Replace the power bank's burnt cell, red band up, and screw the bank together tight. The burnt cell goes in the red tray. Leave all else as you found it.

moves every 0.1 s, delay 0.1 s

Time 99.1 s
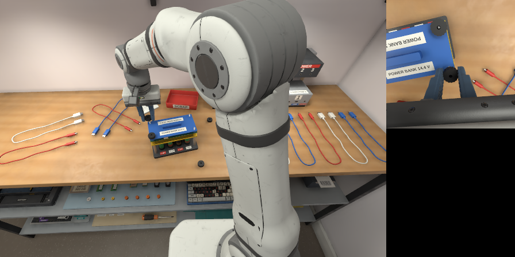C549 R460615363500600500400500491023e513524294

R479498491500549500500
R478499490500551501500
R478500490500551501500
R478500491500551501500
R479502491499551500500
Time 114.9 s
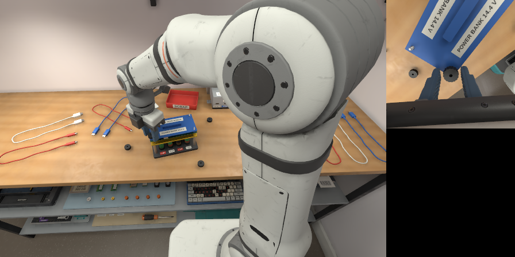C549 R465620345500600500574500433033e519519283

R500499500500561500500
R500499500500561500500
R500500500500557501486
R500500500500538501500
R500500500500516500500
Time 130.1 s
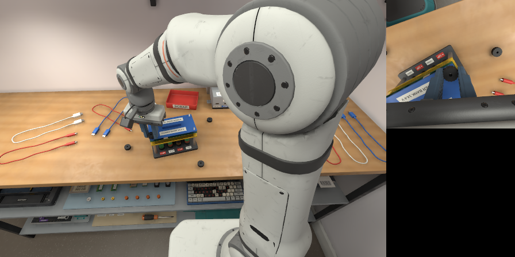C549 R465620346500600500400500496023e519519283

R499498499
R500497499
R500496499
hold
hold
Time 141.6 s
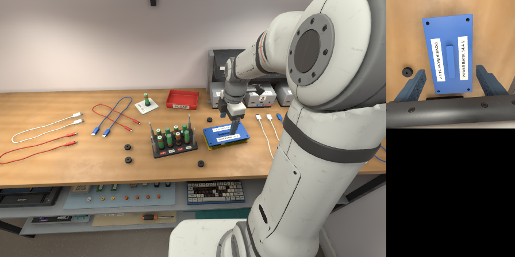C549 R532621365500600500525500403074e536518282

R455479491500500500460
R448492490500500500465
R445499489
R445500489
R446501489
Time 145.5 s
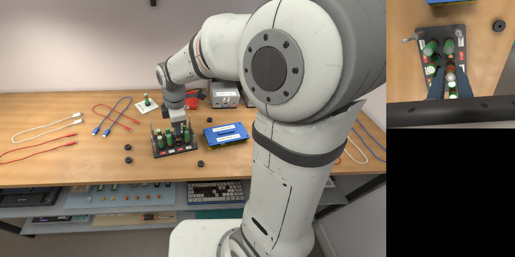C549 R486623355500600500526500403017e525519285

R501464502
R501461512
R501462524
R501475538
R501489547
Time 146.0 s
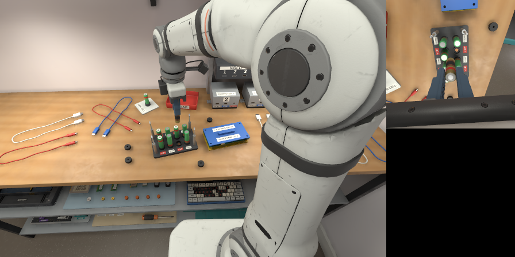C549 R487603362500600500526500403017e527518282

R501497553
R501500554
R501503553
R501506553
R501509552
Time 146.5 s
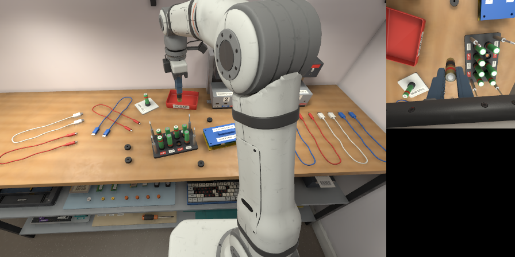C549 R487603390500600499526499403017e521526303

R501513551
R501517550
R501520549
R501527543
R501532535
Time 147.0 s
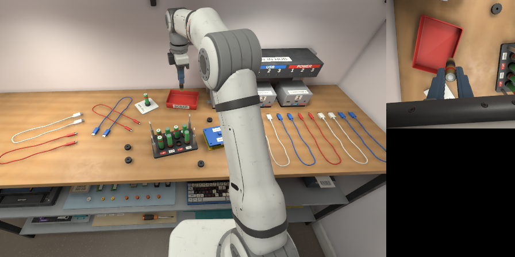C549 R488611417500600499526499403017e516541327

R501531521
R501525509
R500514501
hold
hold
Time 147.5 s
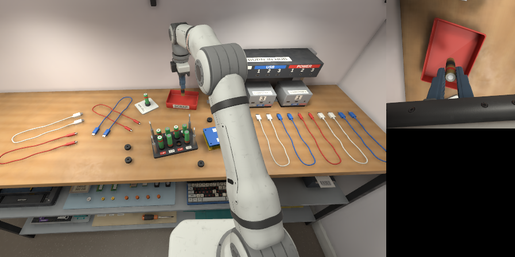C549 R488624424500600500526500403017e514551336

hold
hold
R500509500
R500518500
R500522500
R500517499
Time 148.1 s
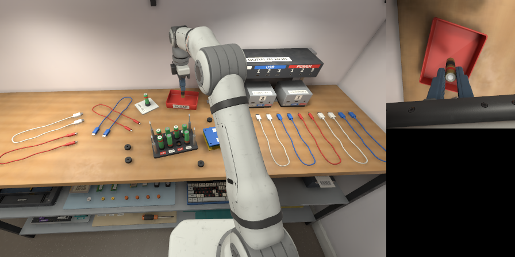C549 R488629424500600500526500403017e514553337

R500512499
R500508500
R500505500
R500502500500500500523
hold
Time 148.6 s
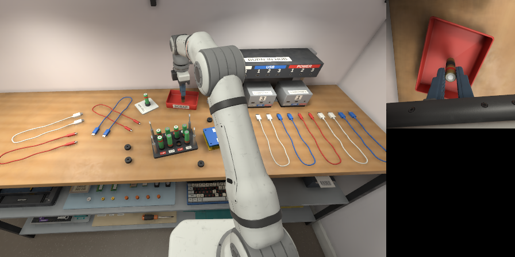C549 R488634424500600500526500403017e514553338

hold
hold
hold
hold
hold
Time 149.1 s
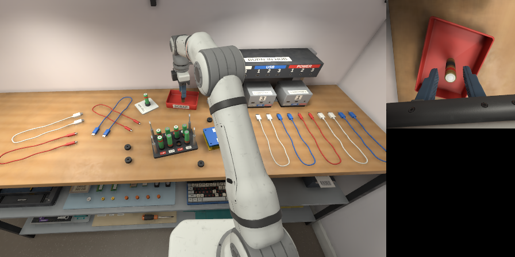C549 R488634424500600500526500403040e514553338

hold
R500489499
R498478499
R488473498
R476476496
R463485494500501500500
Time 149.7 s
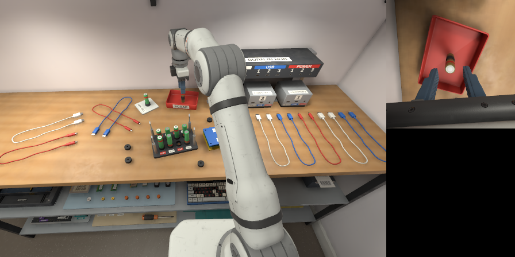C549 R486627424500600500526500403040e513552337

R454494492
R449500492
R449501492
R450500492
R453500492
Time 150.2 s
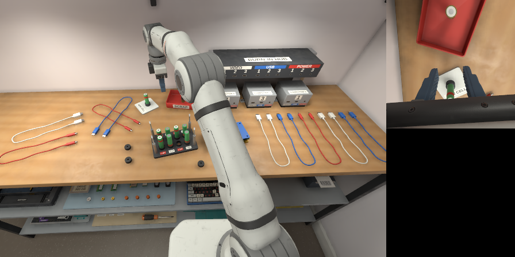C549 R460623420500600500525500403040e499559337

R462500494
R473500496
R486500498
R495500499
hold
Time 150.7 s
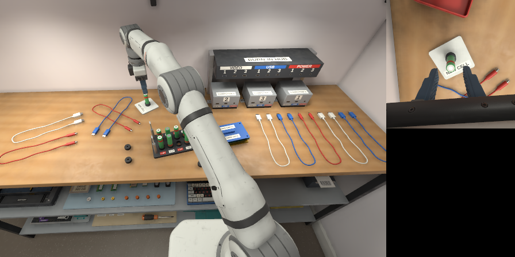C549 R445623418500600500525500403040e492566338

hold
R499507499
R499514499
R499517499
R499516500
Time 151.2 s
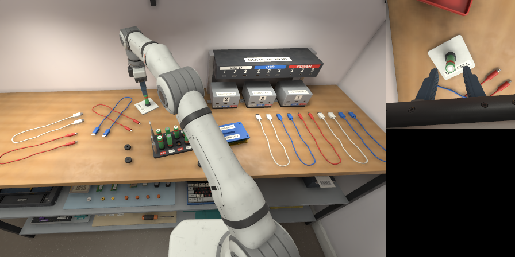C549 R445626418500600500525500403040e492566338

R500514500
R500513500
R500508500
hold
hold
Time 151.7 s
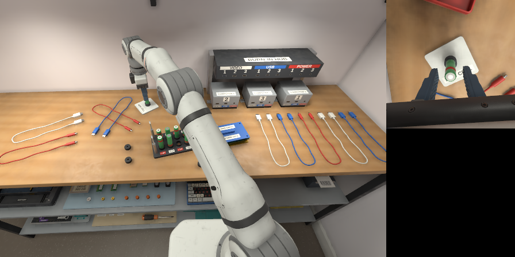C549 R445633418500600500525500403040e492567338

R500499499500501500473
hold
hold
hold
hold
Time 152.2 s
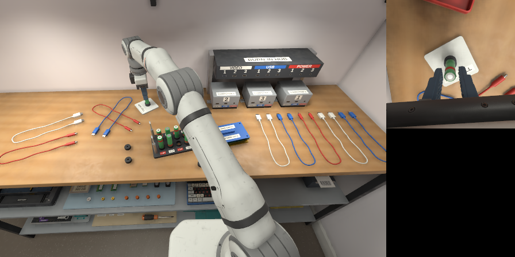C549 R444633417500600500524500403022e492567338

hold
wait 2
R500489500
R501477499
R504464494
R509459487
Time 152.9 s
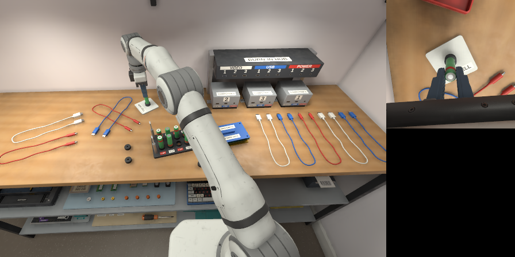C549 R445629417500600500524500403017e492566337

R516462476
R522469468
R526474462
R527476461
R527478460
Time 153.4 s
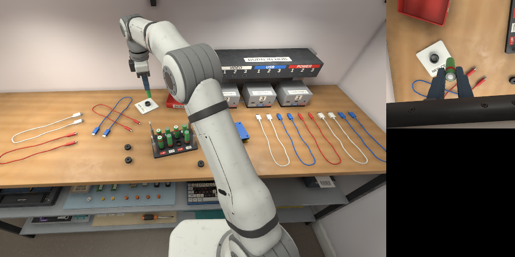C549 R453611404500600500524500403017e500545324

R527481460
R528485459
R528490458
R529494457
R529497457
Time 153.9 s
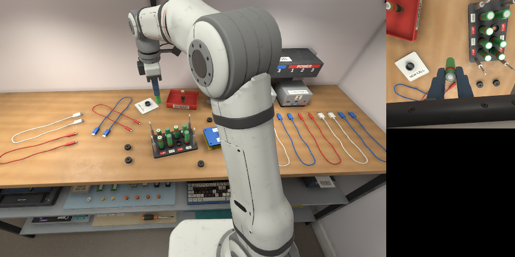C549 R468603383500600500524500403017e514527303

R529499457
R528502458
R526512462
R521522469
R513527481
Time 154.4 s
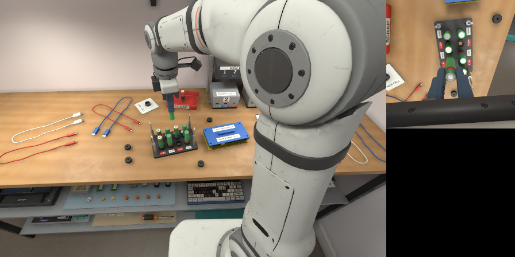C549 R484606359500600500524500403017e527518281

R505524492
R501514499
hold
hold
hold
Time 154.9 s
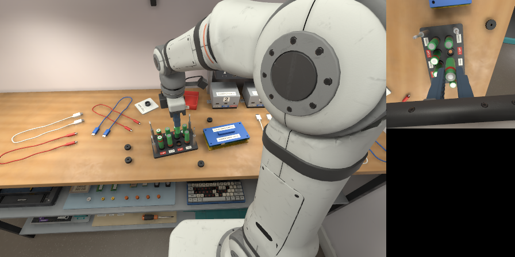C549 R486614355500600500524500403017e527518281

hold
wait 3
R499510500500499500500
R499520500
R499526500
R500526500
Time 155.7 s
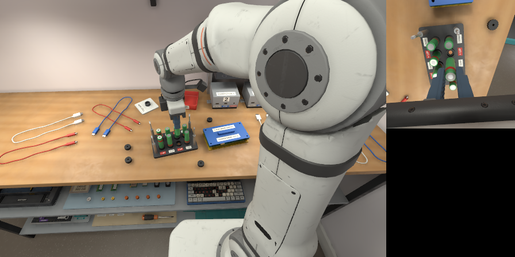C549 R486618355500600500525500403017e526518282

R500523500
R500520500
R500515500
R500511500
R500508500
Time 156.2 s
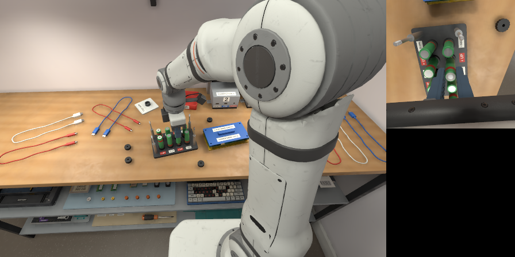C549 R486630355500600500525500403017e523520288

R500508500
hold
hold
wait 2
R500501500500500500510
R500501500500500500508
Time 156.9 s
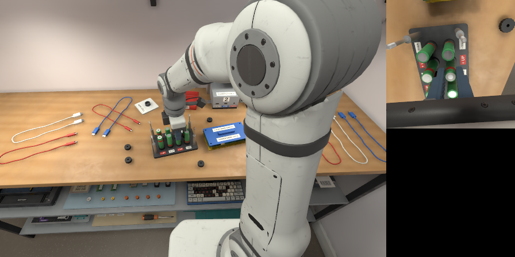C549 R486632356500600500525500403017e523520289

hold
hold
hold
hold
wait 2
R500489499
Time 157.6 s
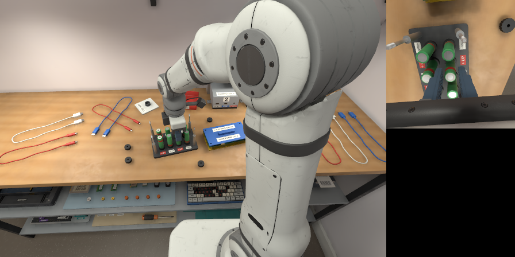C549 R486633356500600500525500403025e522520289

R501477500
R505465500
R511461502500500500540
R525467505500500500540
R539478508500500500540
